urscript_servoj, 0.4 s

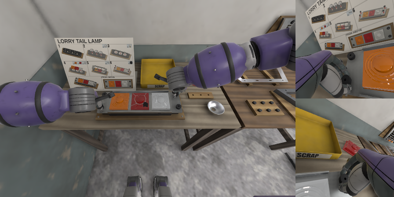R joints 112 30 -128 111 -129 78 -48, 470 -155 58, 0 0 -100, 79 -62 0, 18, tips 14 30 124, 23 63 125, 6 64 125, -10 43 56. L joints 85 62 -101 132 29 -88 113, 386 237 58, 0 -1 -100, -83 -56 1, 18, tips 15 -30 124, 24 -64 125, 6 -62 124, -10 -43 56. Torso joints 507. Base. Head 0 54. Camera 111 -1 512, 58 0 -81, 0 -100 0
servoj([1.9530, 0.5291, -2.2317, 1.9318, -2.2569, 1.3597, -0.8406]) # right
rq_move(206) # right
set_thumb([0.014, 0.030, 0.124]) # right
set_index([0.023, 0.063, 0.125]) # right
set_middle([0.006, 0.064, 0.125]) # right
set_ring([-0.010, 0.043, 0.056]) # right
servoj([1.4829, 1.0759, -1.7610, 2.2974, 0.5050, -1.5440, 1.9758]) # left
rq_move(206) # left
set_thumb([0.015, -0.030, 0.124]) # left
set_index([0.024, -0.064, 0.125]) # left
set_middle([0.006, -0.062, 0.124]) # left
set_ring([-0.010, -0.043, 0.056]) # left
set_torso([0.507])
set_base([0.000, 0.000, 0.0000])
set_head([-0.0010, 0.9484])

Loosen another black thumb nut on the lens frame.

servoj([1.9131, 0.8553, -2.1822, 2.0073, -2.5227, 0.7872, -1.7359]) # right
rq_move(246) # right
set_thumb([0.016, 0.051, 0.117]) # right
set_index([0.022, 0.053, 0.121]) # right
set_middle([0.006, 0.053, 0.120]) # right
servoj([1.4466, 0.7979, -1.6030, 2.0108, 0.9530, -2.0039, 2.7321]) # left
rq_move(245) # left
set_thumb([0.017, -0.050, 0.117]) # left
set_index([0.022, -0.054, 0.122]) # left
set_middle([0.006, -0.055, 0.122]) # left
set_ring([-0.010, -0.042, 0.057]) # left
set_head([-0.0005, 0.9457])
